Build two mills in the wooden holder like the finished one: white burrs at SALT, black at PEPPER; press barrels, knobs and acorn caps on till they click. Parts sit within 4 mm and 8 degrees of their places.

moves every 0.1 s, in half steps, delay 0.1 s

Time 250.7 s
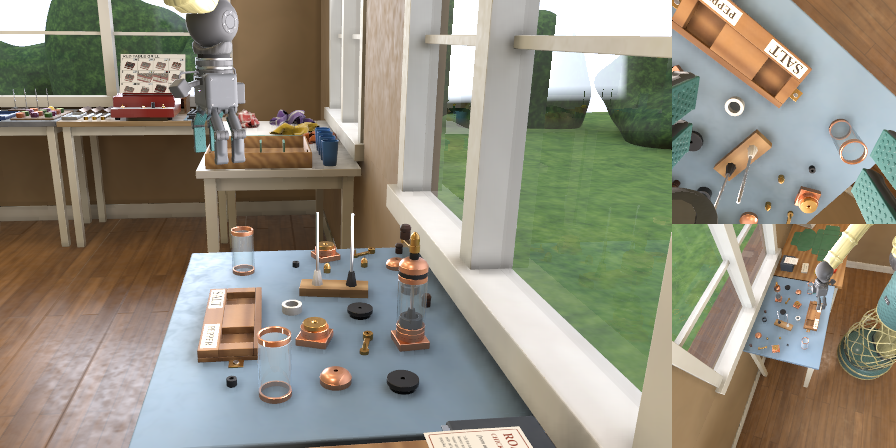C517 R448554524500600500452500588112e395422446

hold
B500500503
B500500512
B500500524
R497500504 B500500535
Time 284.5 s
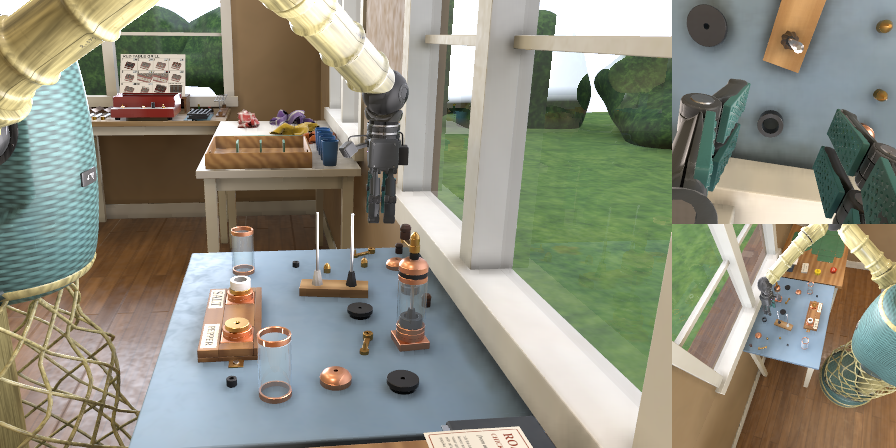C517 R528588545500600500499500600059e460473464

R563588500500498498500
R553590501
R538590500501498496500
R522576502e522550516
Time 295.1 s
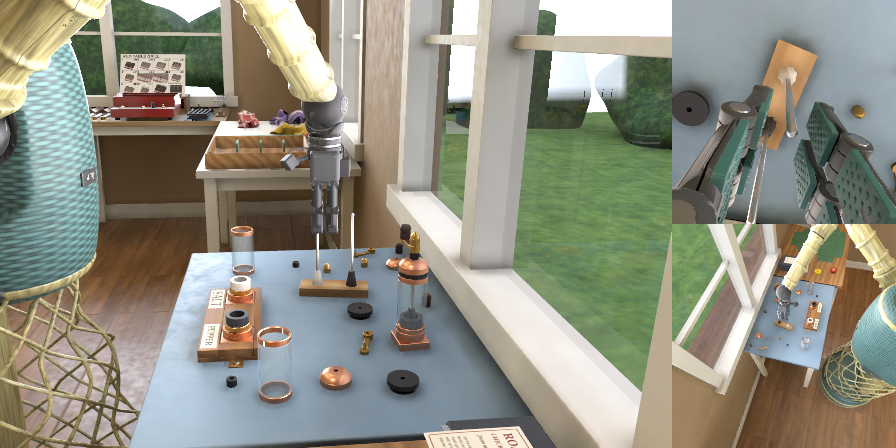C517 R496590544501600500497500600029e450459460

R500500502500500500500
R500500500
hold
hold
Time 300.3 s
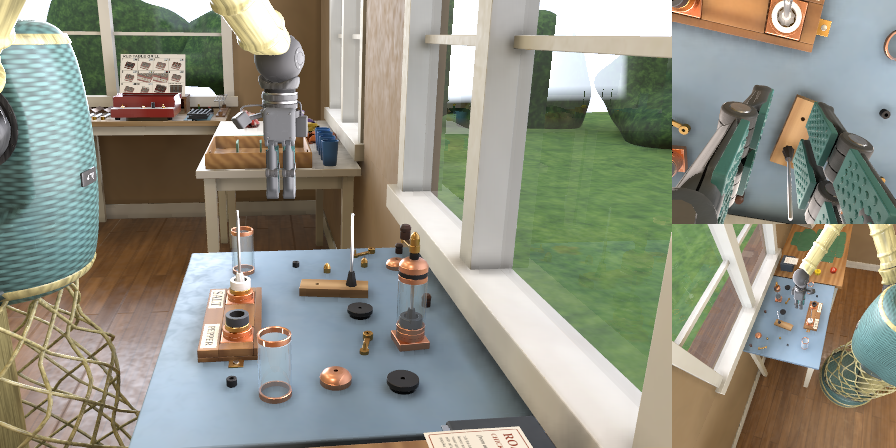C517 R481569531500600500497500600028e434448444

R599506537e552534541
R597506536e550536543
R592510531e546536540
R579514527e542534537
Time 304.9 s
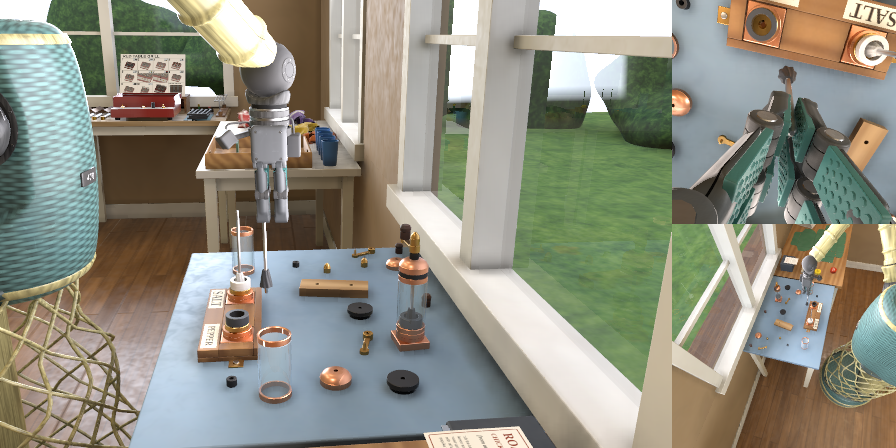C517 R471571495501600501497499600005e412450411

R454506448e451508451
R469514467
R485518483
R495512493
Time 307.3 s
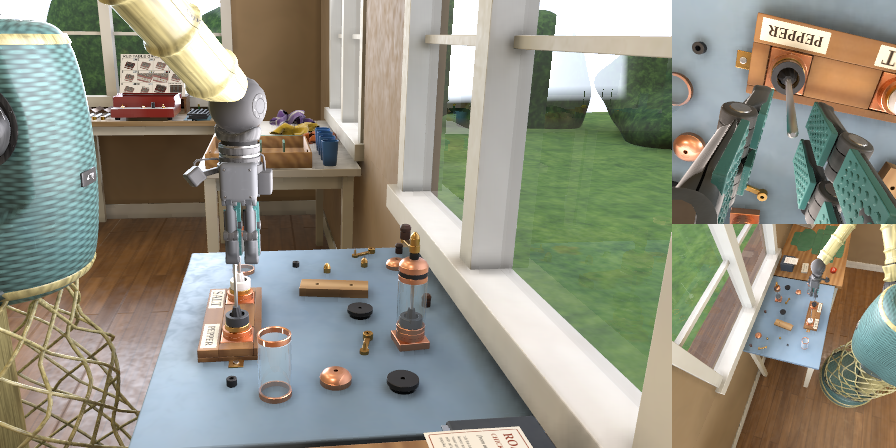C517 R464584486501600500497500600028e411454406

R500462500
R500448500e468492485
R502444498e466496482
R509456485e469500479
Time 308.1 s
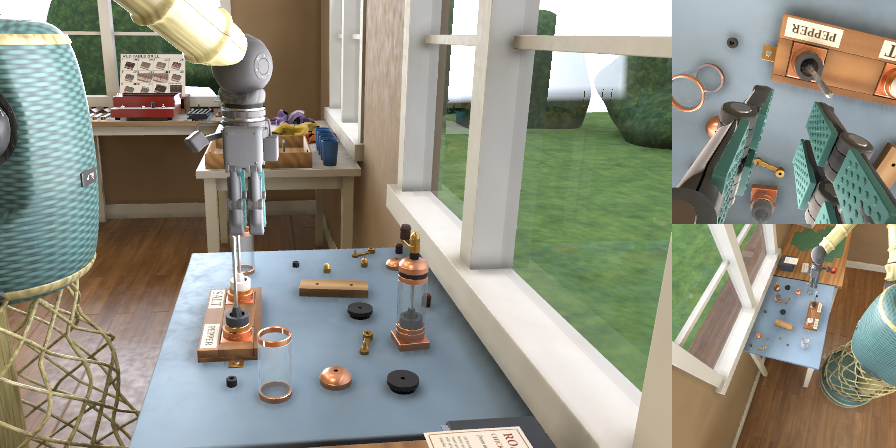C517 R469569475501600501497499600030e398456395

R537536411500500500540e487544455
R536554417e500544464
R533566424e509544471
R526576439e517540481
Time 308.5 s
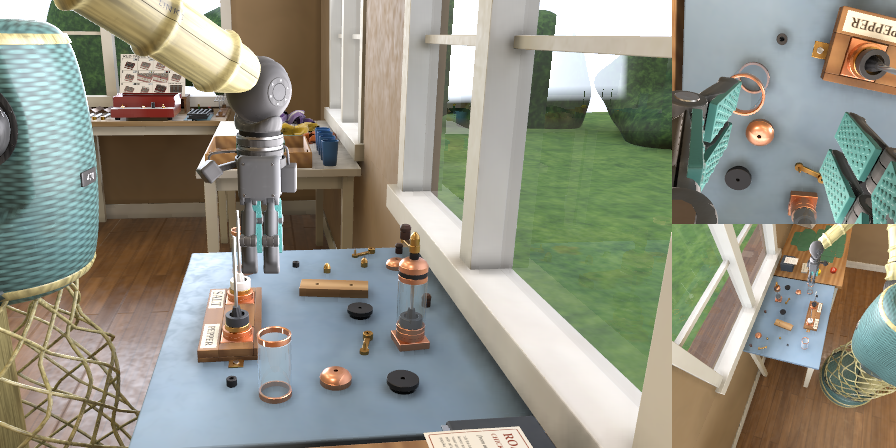C517 R477580457500600501497499600070e397466386

R520576455e524534488
R510560475e525524496
R504542490e520514501
R500520500e510506502
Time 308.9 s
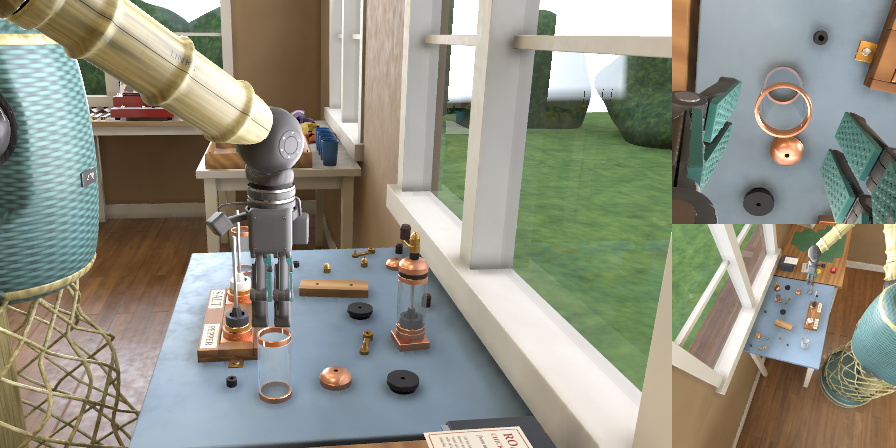C517 R480593450500600501497499600070e401471384

R500506502e504502501
Re500500500
hold
R500502502
R500512502
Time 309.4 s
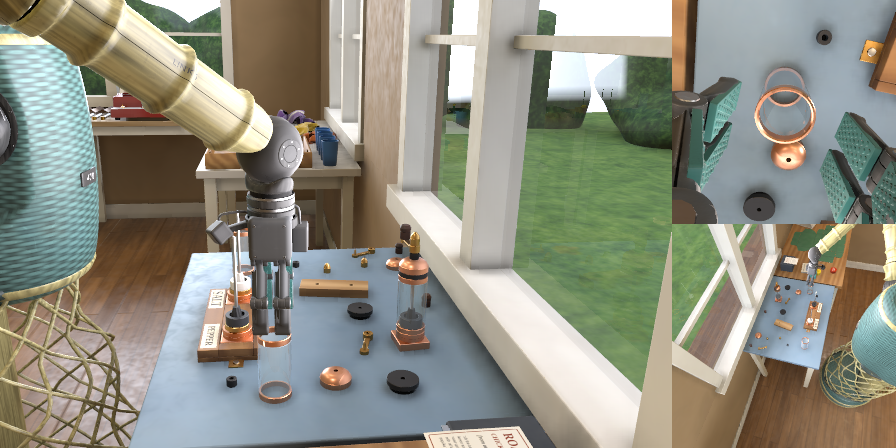C517 R480594450501600501497499600070e402472384

R500524502498500500500
R500534502
R500536502e520514503
R498528500
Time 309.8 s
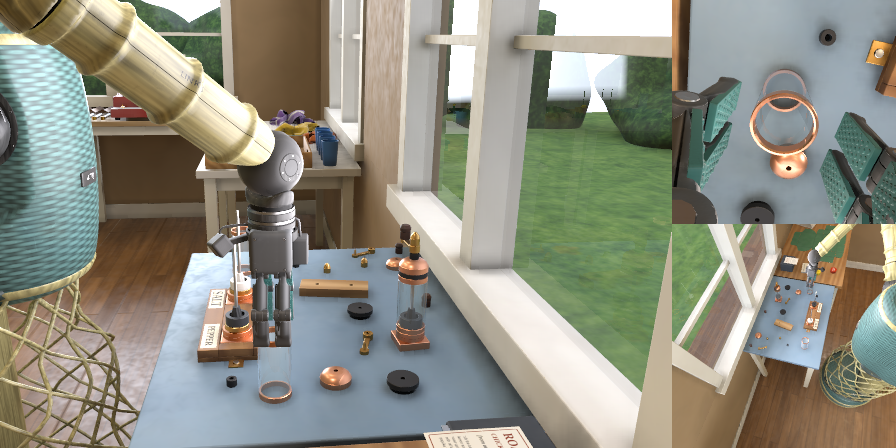C517 R480601450501600500497500600070e406473386

R498518500
hold
hold
hold
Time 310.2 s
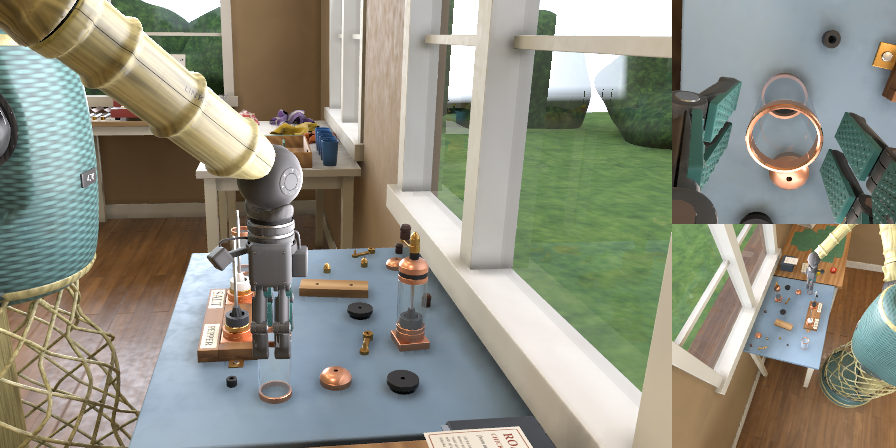C517 R480603450501600500497500600070e407474386

R500500500500500500460
R500500500500500500460
R500500502500500500460
R500500502500500500460
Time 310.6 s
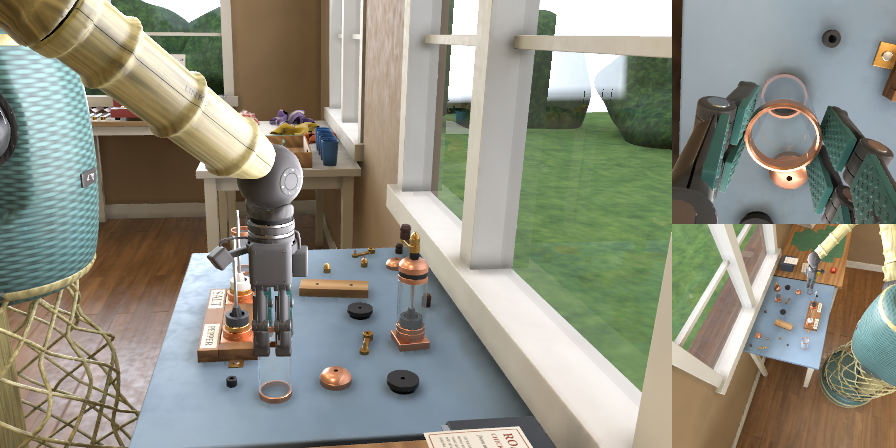C517 R480603450501600500497500600047e407474386

R500498500500500500490
R500498500500500500490
R500500500500500500490
R500500502
hold
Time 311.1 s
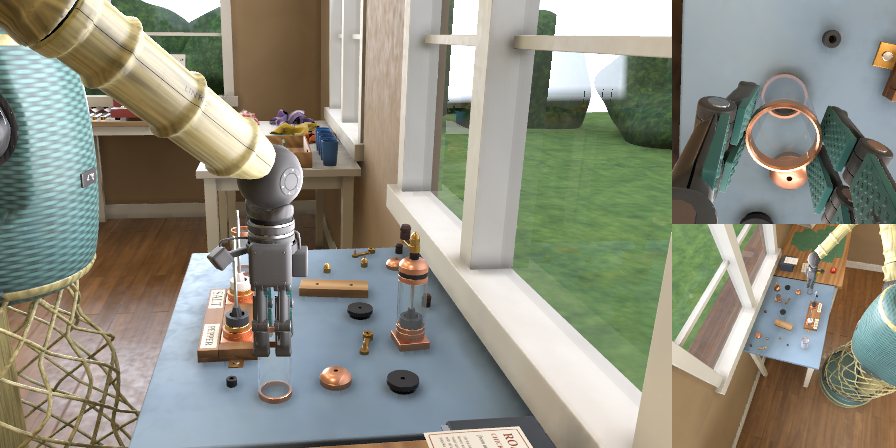C517 R480603450501600500497500600046e407474386

hold
hold
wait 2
R499480504
R496456510e478486496
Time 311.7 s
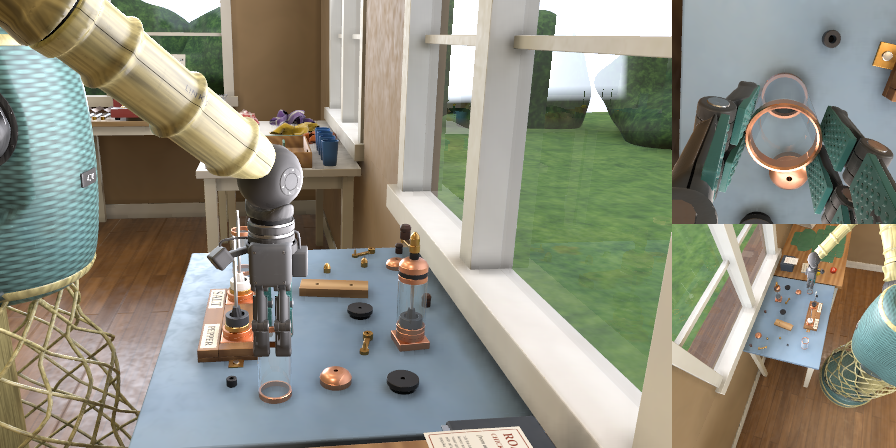C517 R480603450501600500497500600046e406473386

R491430519e468476497
R485412528e463466502
R482400536e460460508
R479396539e460458512
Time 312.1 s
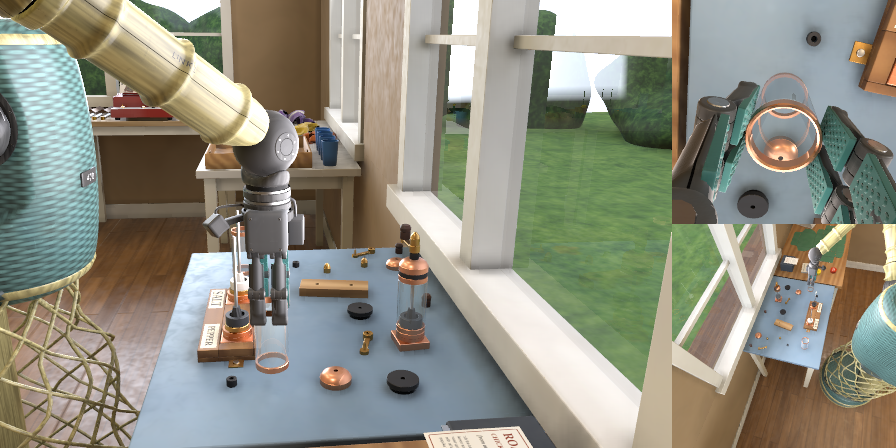C517 R477587454501600500497500600046e398467386

R479396543e463458514
R478398547e467460517
R475402551e468460519
R471408554e472460524
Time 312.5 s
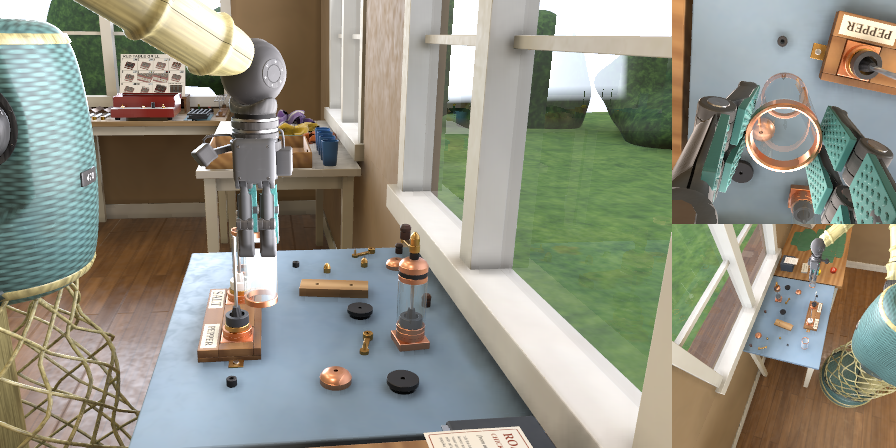C517 R472565463501600500497500600046e391458389

R467420564e479458529
R464438569e489460533
R464462573e500464536
R464484571
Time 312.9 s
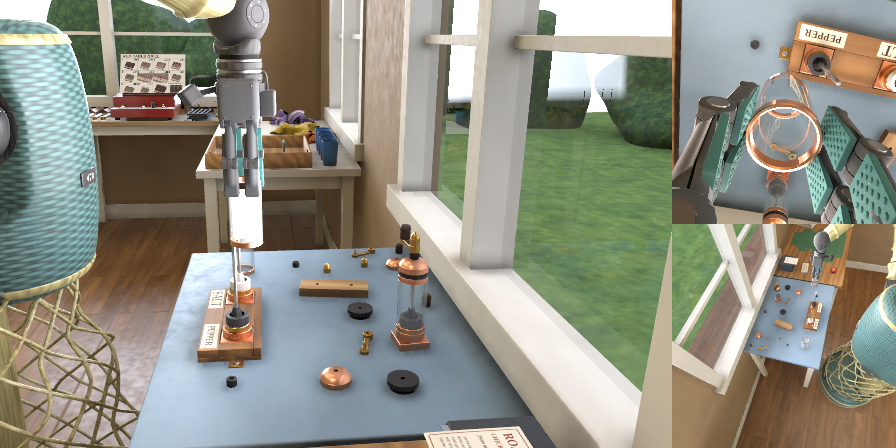C517 R465550477501600499497501600046e388449396

R475504553
R485522532
R494546513
R497566504e536512504
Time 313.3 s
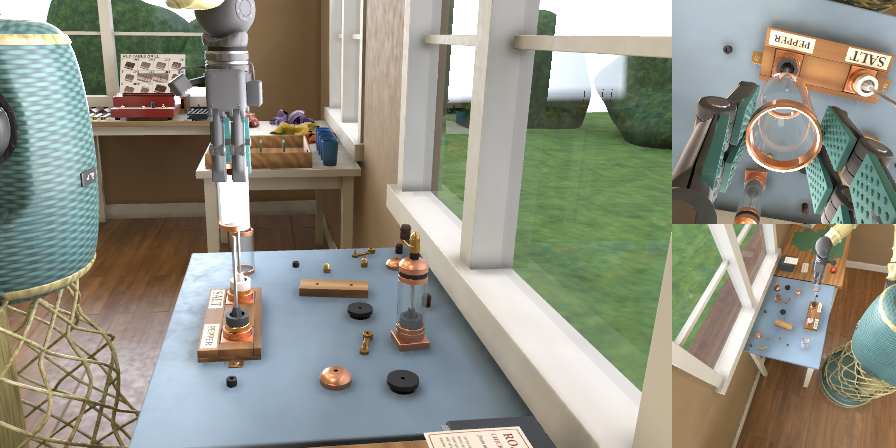C517 R460552486501600499497501600046e391446402

R498586502e548518506
R500602500e559518514
R500604500e562518520
R498592500e557518522
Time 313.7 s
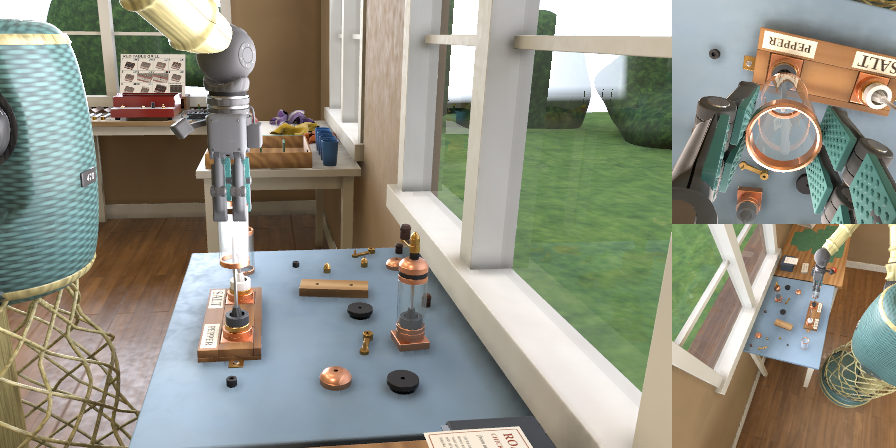C517 R460572486500600500497500600046e403450405

R498570500e544514517
R498546502e530510513
R498520502
hold
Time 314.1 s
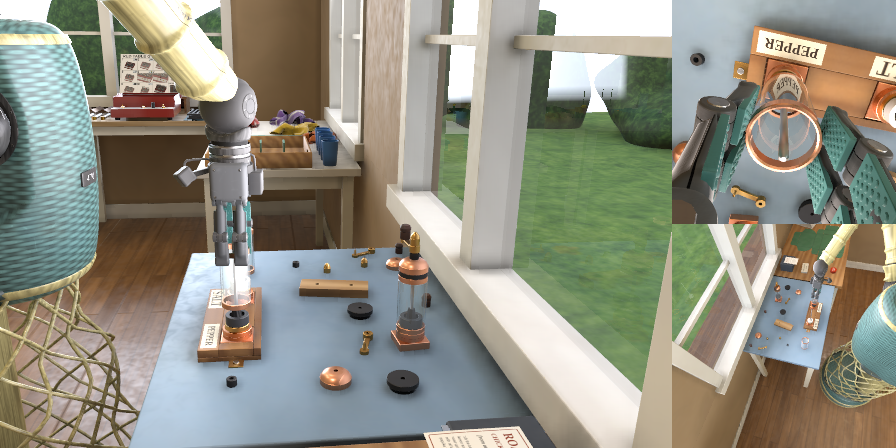C517 R460586486501600500497500600046e410452408

R500498500
hold
R500502500
R500510500
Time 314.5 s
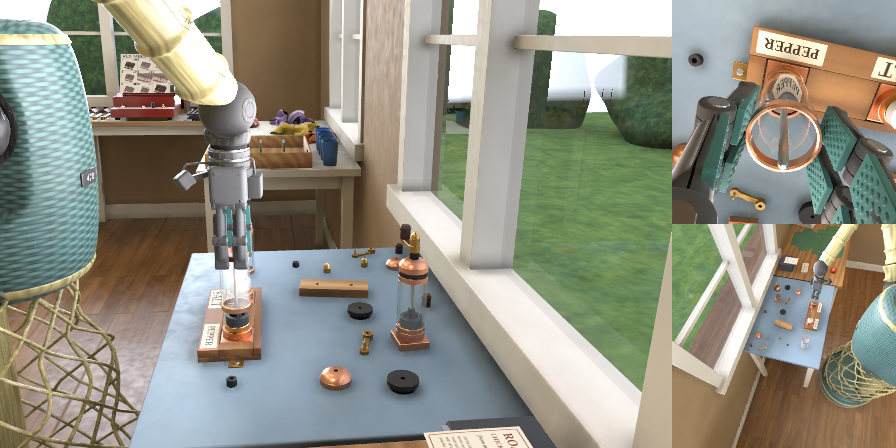C517 R460586486501600500497500600046e411452408

R498520500
R498530500
R500532502e525510508
R500526502e521510506
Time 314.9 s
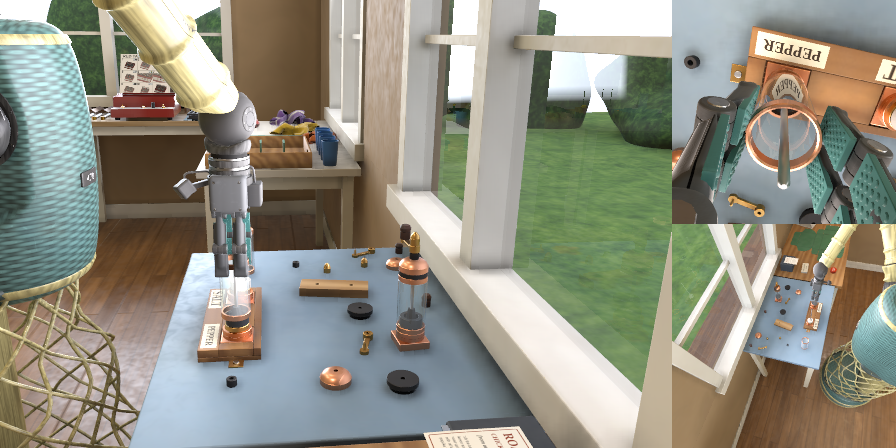C517 R460591486501600500497500600046e415453410

R500520500e515508507
R500516500
R500520500
R500526500
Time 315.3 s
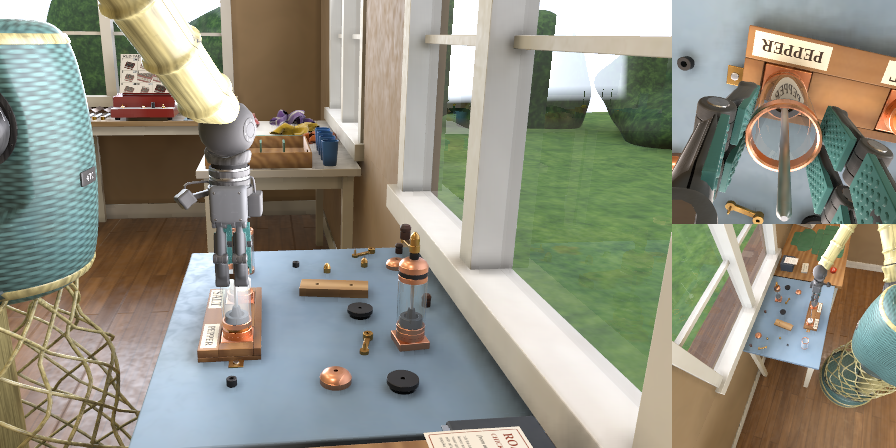C517 R460593486501600500497500600046e416454410

R500526500
R500530498
R498528498
hold
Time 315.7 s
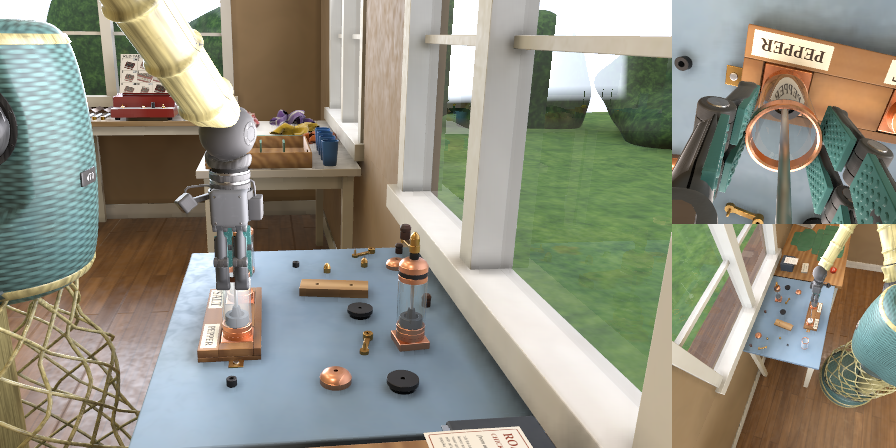C517 R460595487501600500497500600047e417454411

hold
R498516500
R498504500
R500494500e494504489
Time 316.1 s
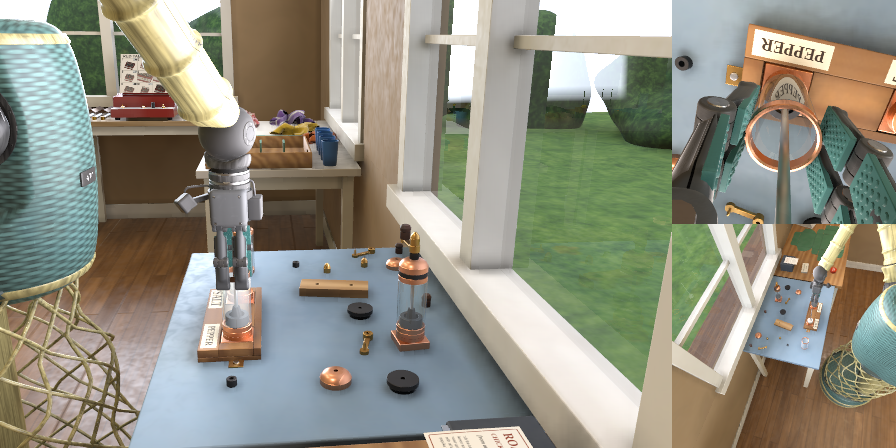C517 R460595486501600500497500600046e417453411

R498484500e490502486
R500482500e491498492
hold
hold
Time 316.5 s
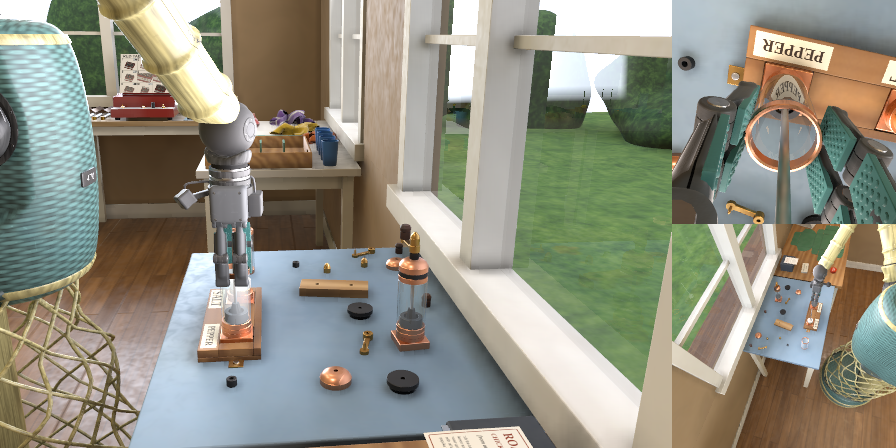C517 R460592486501600500497500600046e415454410

hold
hold
R498502498
R500508498
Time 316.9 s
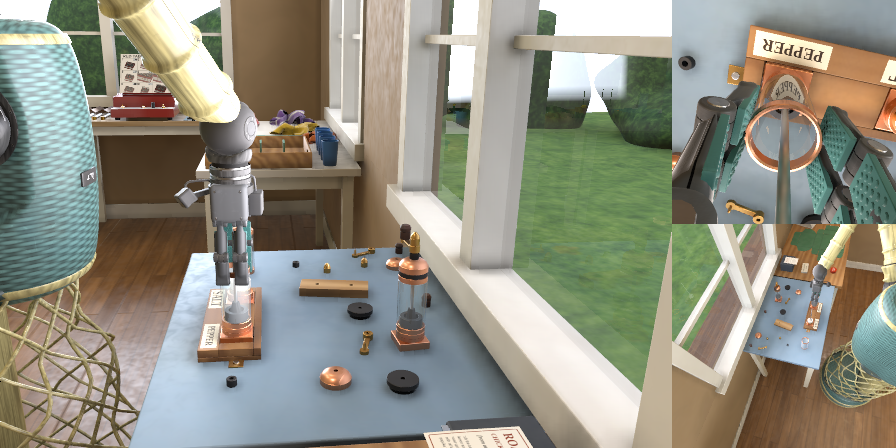C517 R460592486501600500497500600046e415454410

R500510498
R500508500500500500523
R500504500
hold
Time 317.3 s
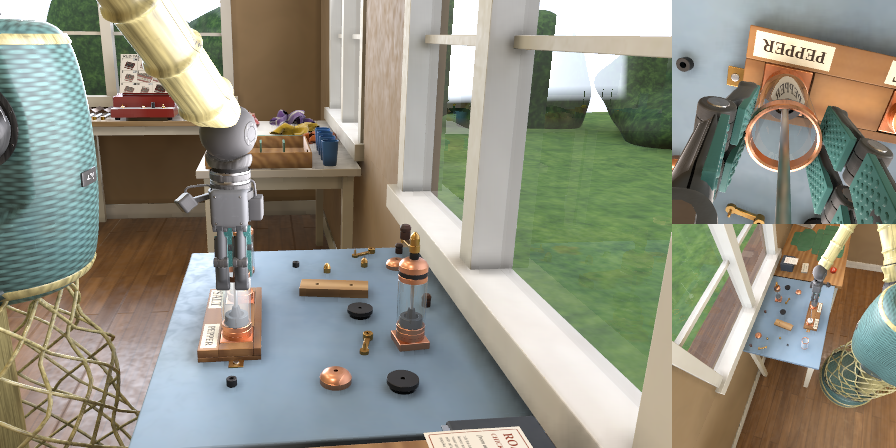C517 R460595486501600501497499600056e416454410

hold
R500498500
R498482500
R498460502e472490487
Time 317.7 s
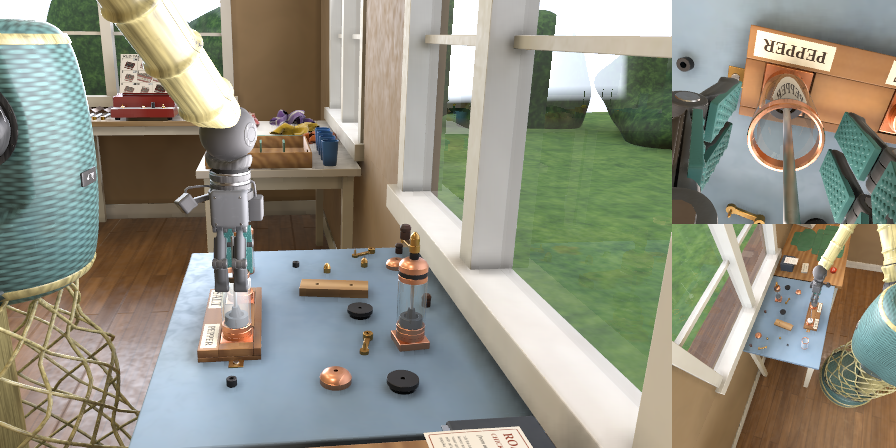C517 R460594486501600500497500600070e415454410

R500434502e455486478
R500422502e447484477
R499428508e456482487
R497440520e471482501
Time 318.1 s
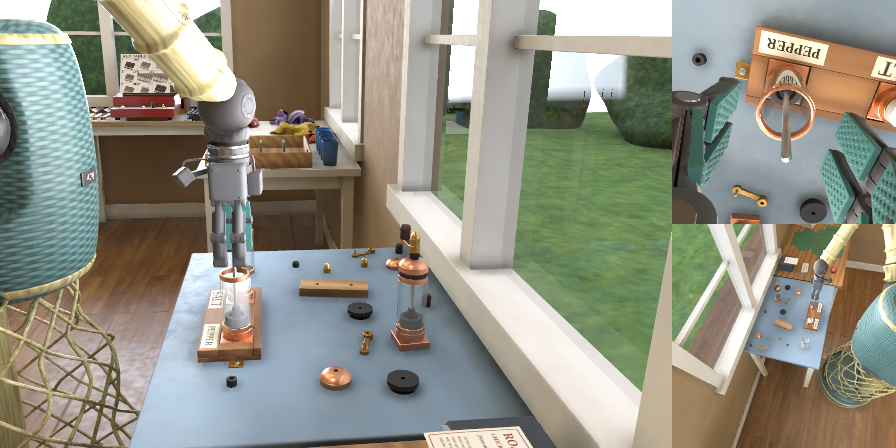C517 R460580486501600500497500600070e405450405

R497446544e492476525
R495448570e509468546
R491456592e522464564
R489464604e530464578
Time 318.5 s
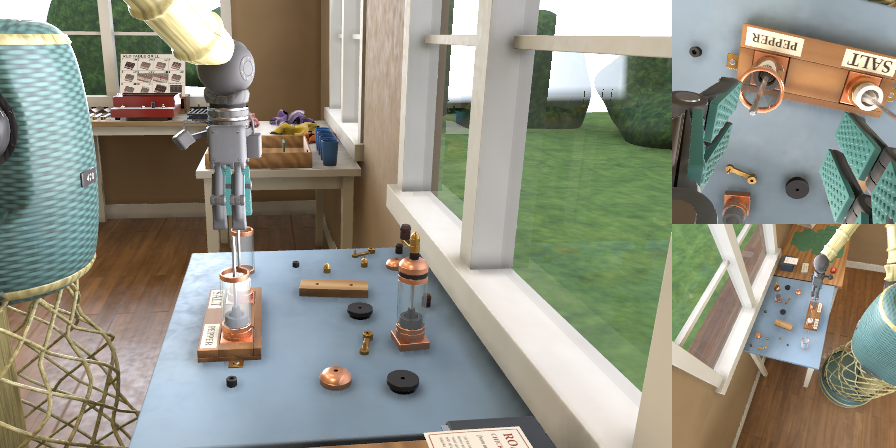C517 R459568497501600500497500600070e406443414

R488474610e537468585
R488484610e540472590
R488500610e545478595
R488512611e548484601
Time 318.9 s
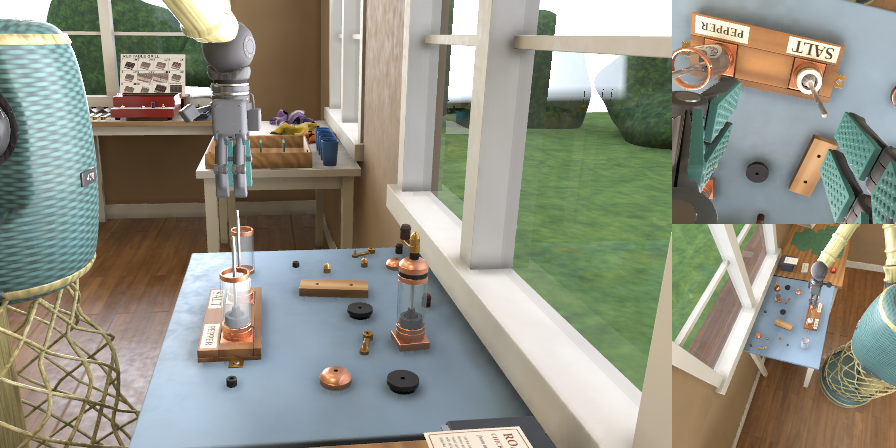C517 R456564520501600499497501600070e414436435

R488526610e552492606
R489538606502498500500
R490550600
R490558596e552512614
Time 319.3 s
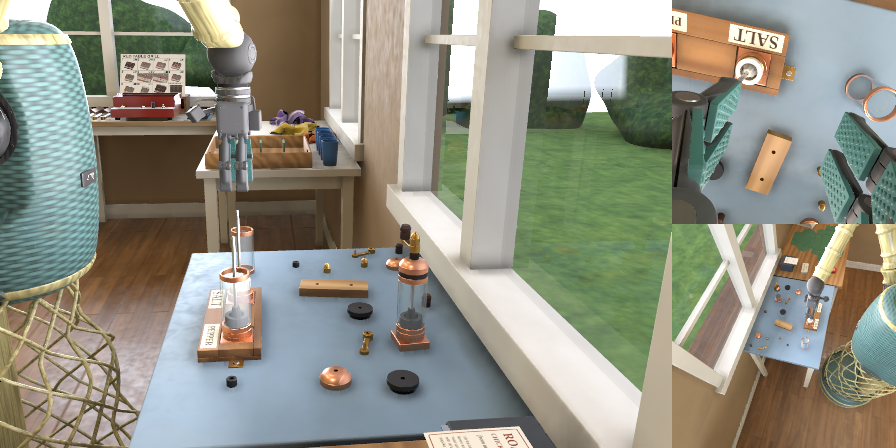C517 R453570543501600499496501600070e424435460

R491564594e551520612
R492568588e544524613
R491570578e537528607
R491566567e533528597
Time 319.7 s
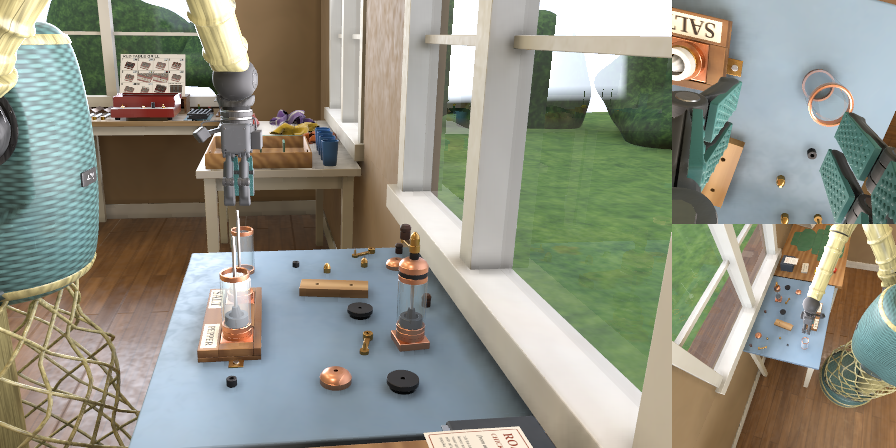C517 R451583562500600499496501600070e434440484

R495556544e525524571
R498540522
R499522508
hold
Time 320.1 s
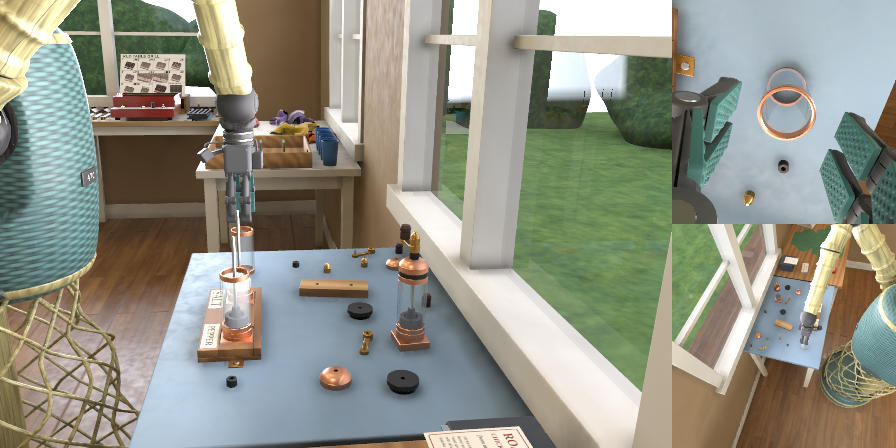C517 R450594570500600500496501600070e438444495

hold
hold
R502514500
R502528500
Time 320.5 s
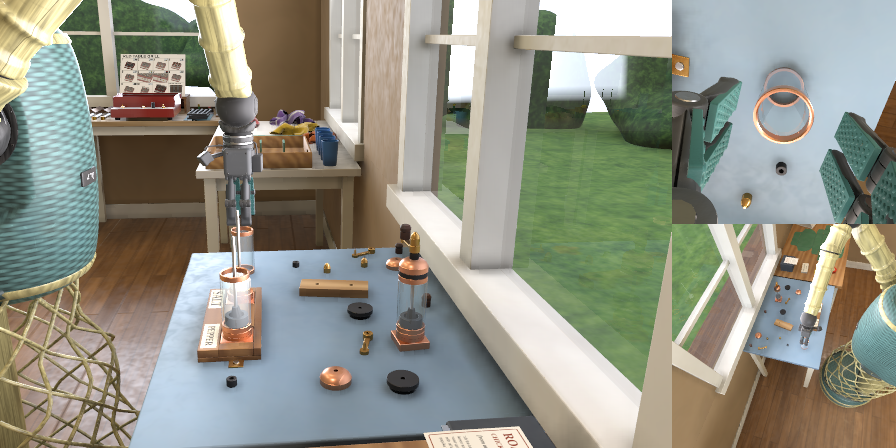C517 R450595570500600500496500600070e438444496

R500536500
R500534500
R498528500e510514516
R500518500e509510510
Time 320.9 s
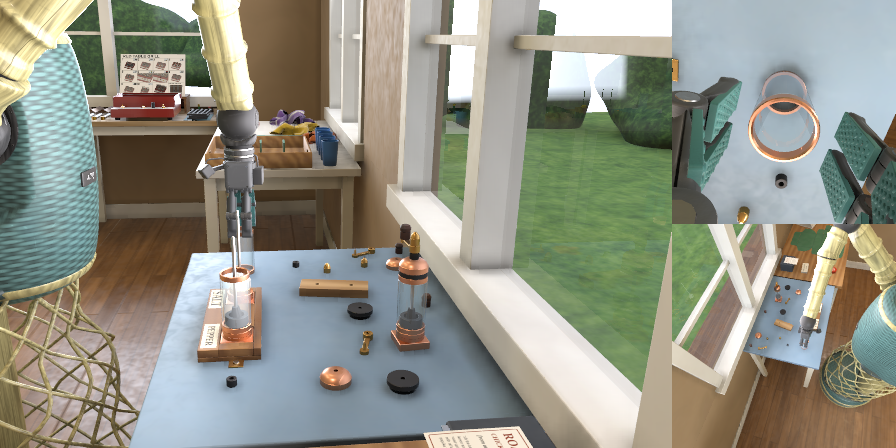C517 R450602570500600500496500600070e440447501

R500510500
hold
hold
R500498500500502500460
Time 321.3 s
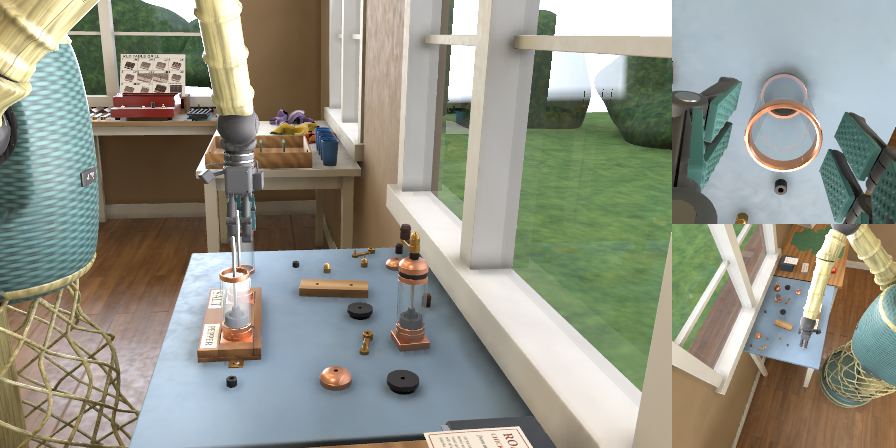C517 R450604570500600500496500600070e441448502

R500500500500502500460
R500500500500500500460
R500500500500500500460
R500502500500500500490
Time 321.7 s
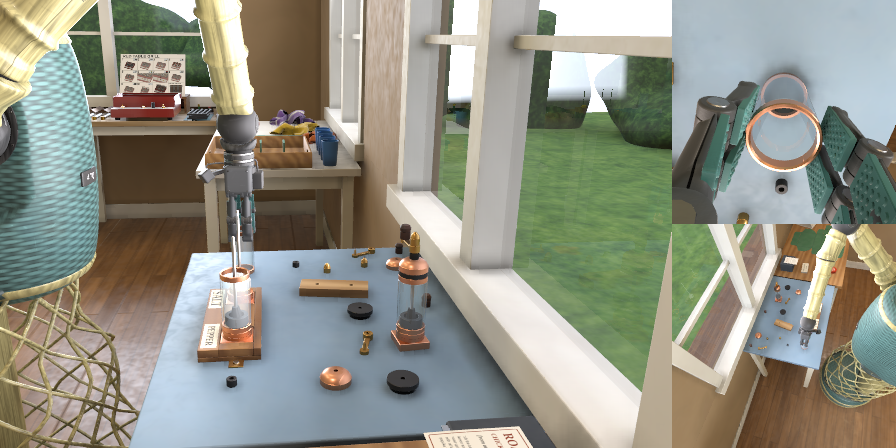C517 R450604570500600500497500600047e440447502

R500500500500500500490
R500500500500500500490
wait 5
R501482496
R502462490
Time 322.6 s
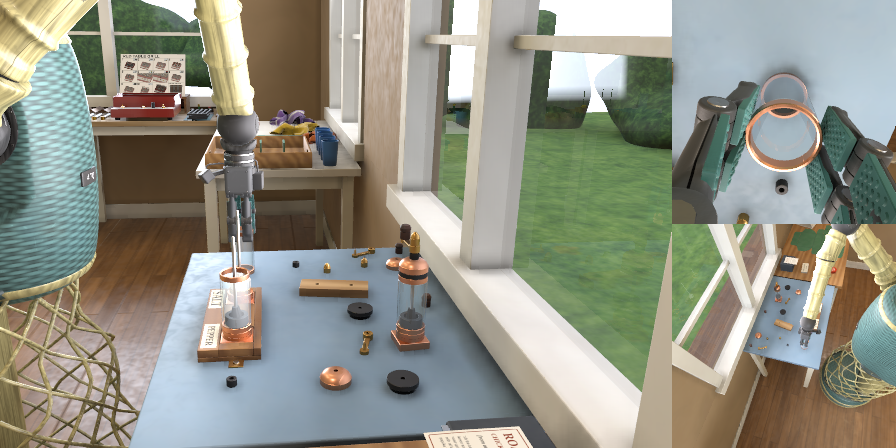C517 R450602570500600500497500600046e440447501

R502438478e480474434
R502422466e476470413
R505412454e468466399
R506410448e465468395
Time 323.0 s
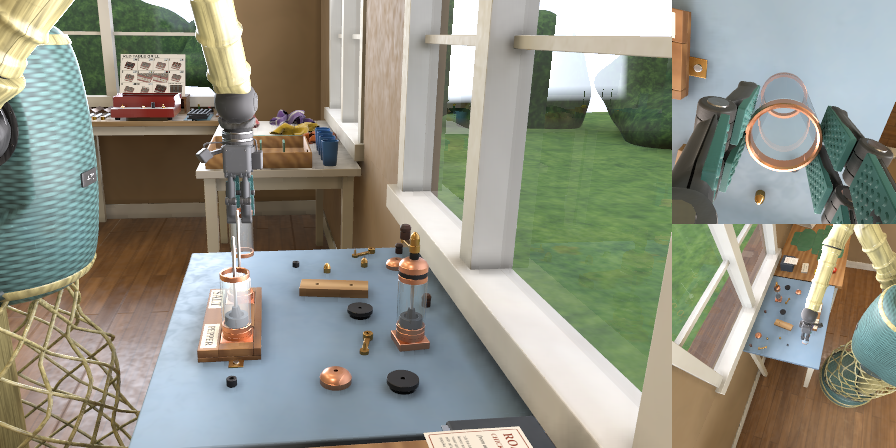C517 R451587563501600500497500600046e434440484

R505412444e461472392
R505414442e456478396
R508416440e452482397
R508418437e450486399
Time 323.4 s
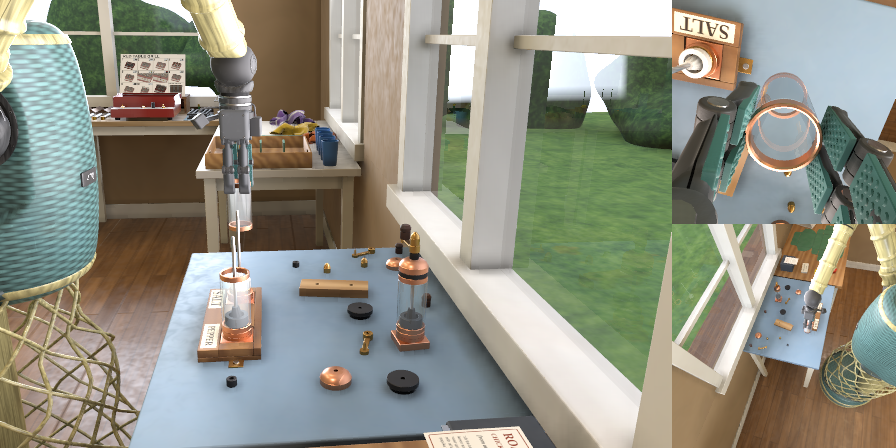C517 R452568551501600501497499600046e425435461

R507420430e448490398
R508424426
R508434426
R508444428e455506416
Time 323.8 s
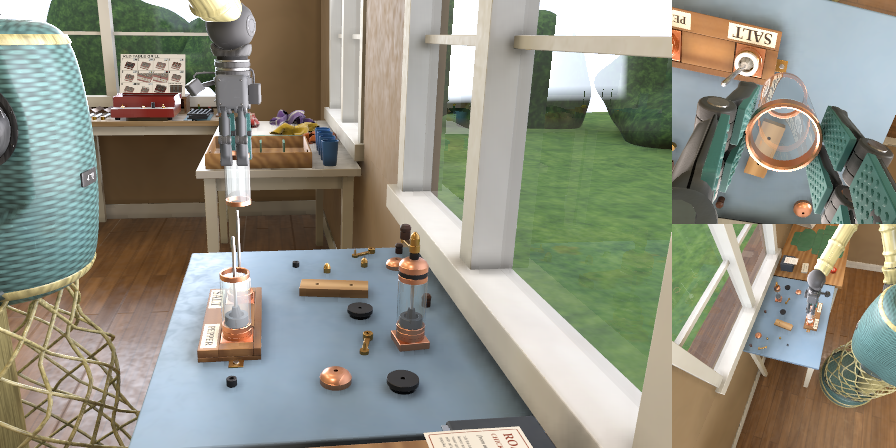C517 R454552535501600501497499600046e413433440

R508464440e467512430
R508488453e480512452
R505514468e494508477
R503534482500500500500
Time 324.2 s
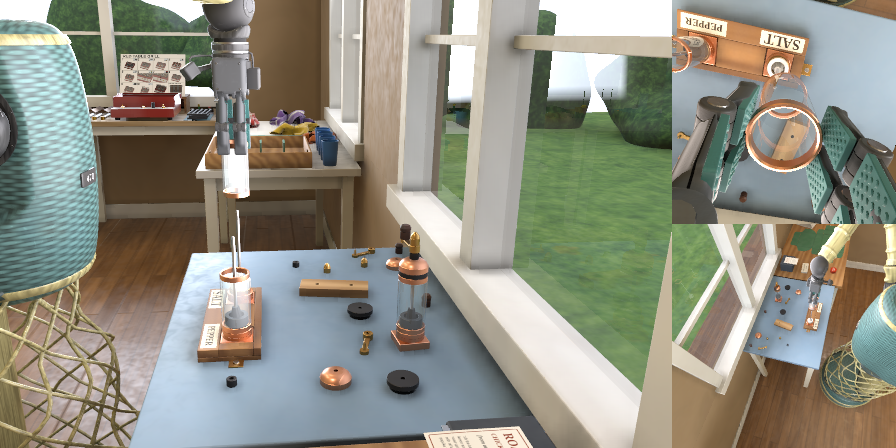C517 R455549524500600500497500600046e408436429

R501560494
R500582498e540510527
R500596500e551516535
R500600500e554518541
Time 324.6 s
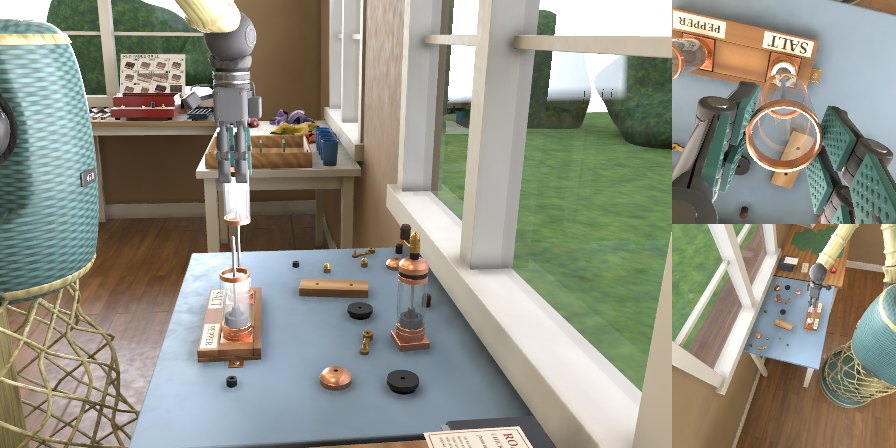C517 R456565523500600500497500600046e416438433

R498594500e552518543
R498584502e549516545
R500562502e537514536
R500540500e522508524
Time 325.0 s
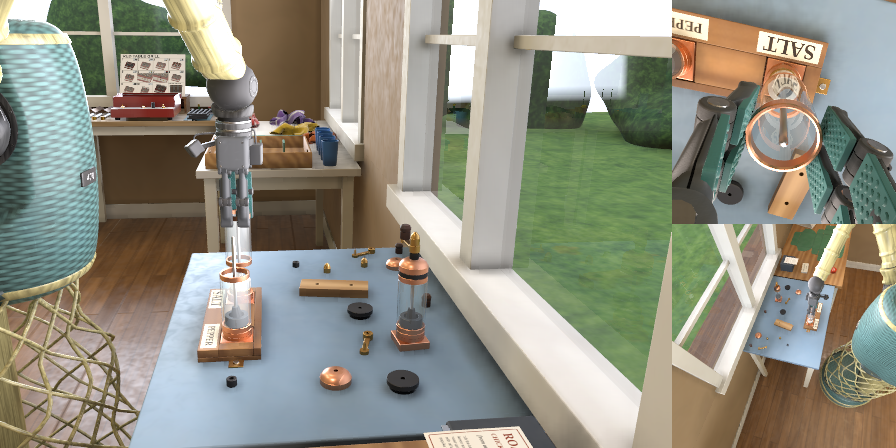C517 R456583524500600501497499600046e426442442

R498518500e510504512
Re503502505
hold
hold
R502510500
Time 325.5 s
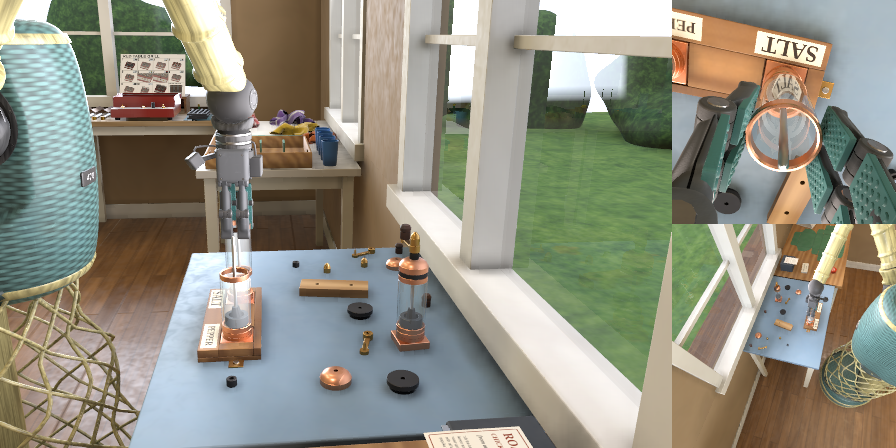C517 R455586524500600501497499600046e428442444

R502522500
R500530500
R500532500e519510519
R498526502e517510517
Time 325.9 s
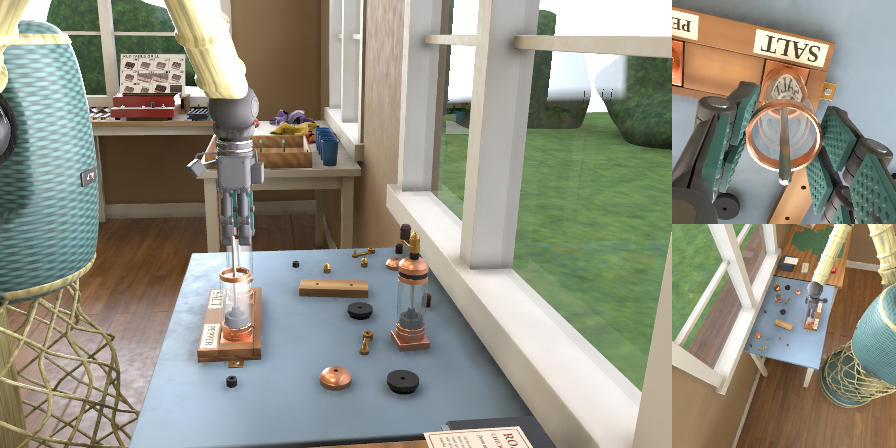C517 R456591524500600501497499600046e431444447

R500520500e512508514
R500516500e511506510
R500518500e511506510
R500520500500500500500e512506512
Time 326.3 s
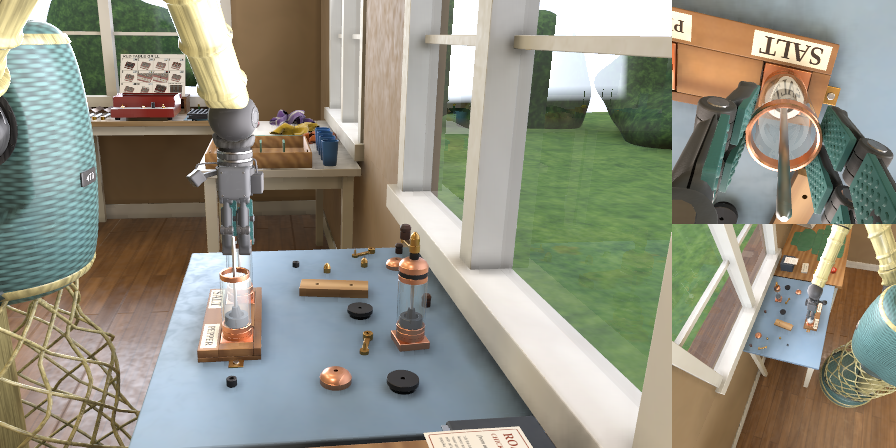C517 R456594524500600501497499600046e433445449

R500524500e514510514
R500522500
R500526500
R500528500
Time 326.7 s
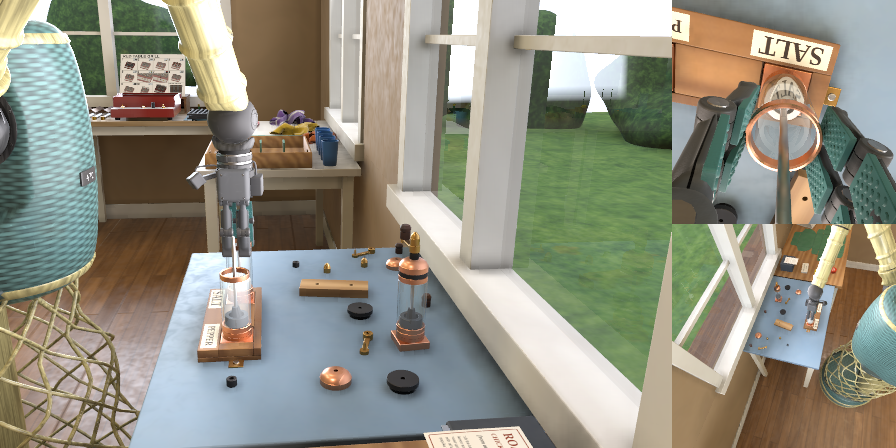C517 R456595524501600501497499600046e434445450

hold
hold
hold
R500510500
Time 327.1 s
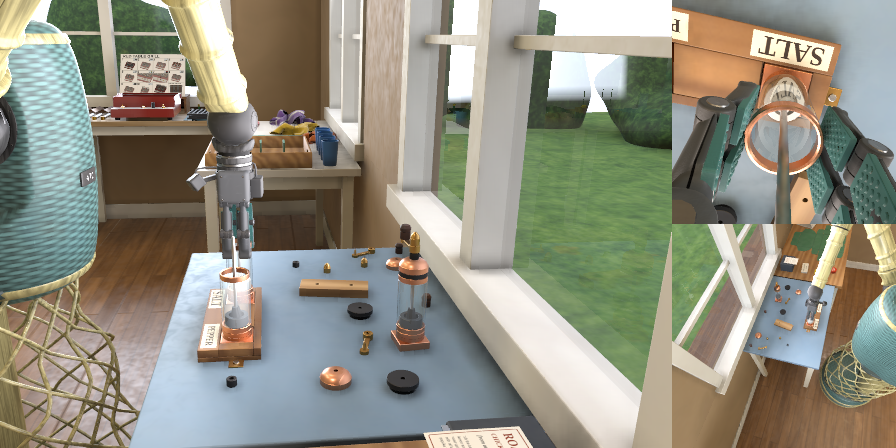C517 R456595524501600500497500600047e434445451

R500500500
R500490500
R500484500
R500484500
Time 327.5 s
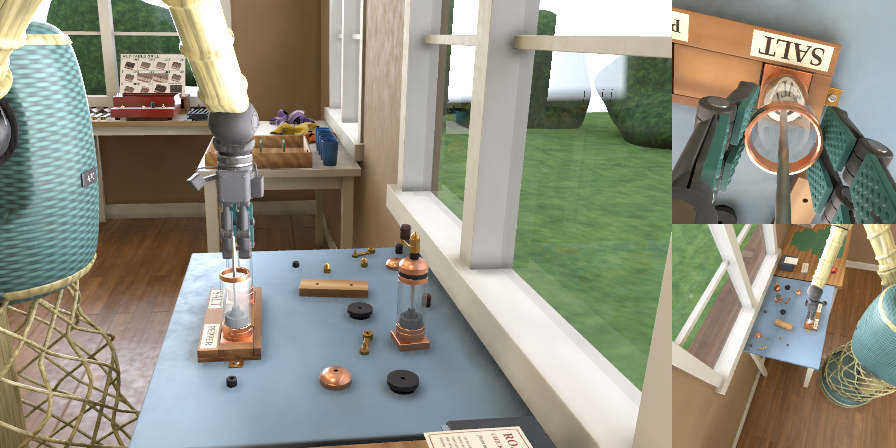C517 R456594524500600500497500600046e433445449

hold
hold
hold
hold
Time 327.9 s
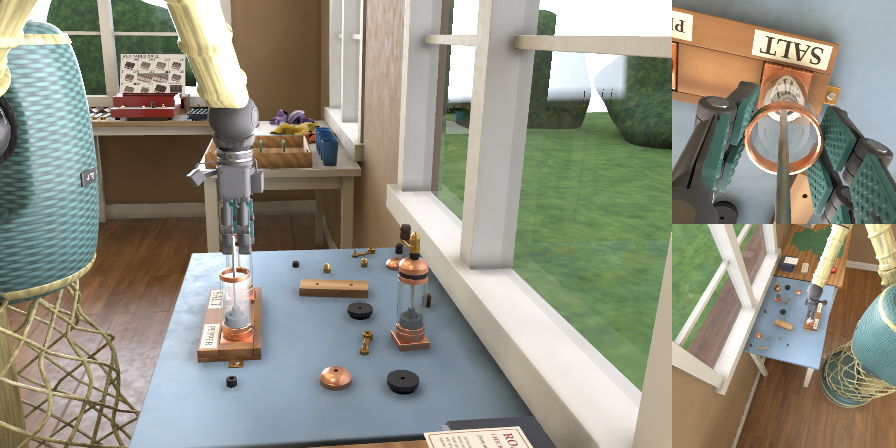C517 R456593523500600500497500600046e432444449

R500504500
R500508498
R500510498e506506499
R500508500500500500523
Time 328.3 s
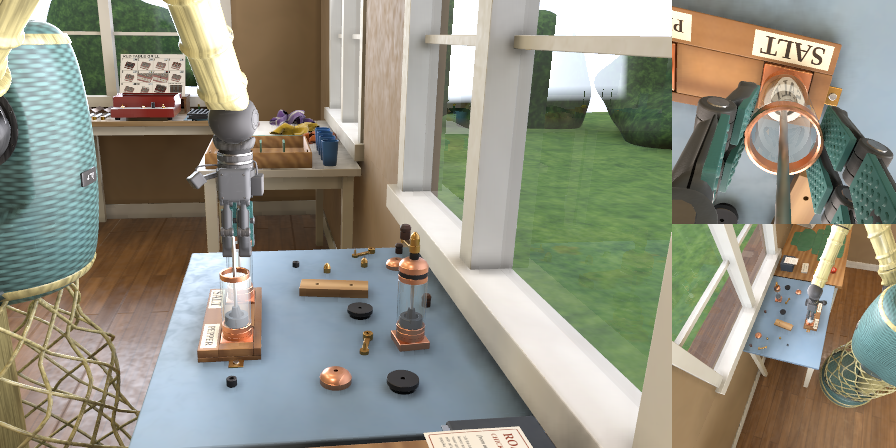C517 R456595523500600501497499600046e433445449

hold
hold
hold
R498498500
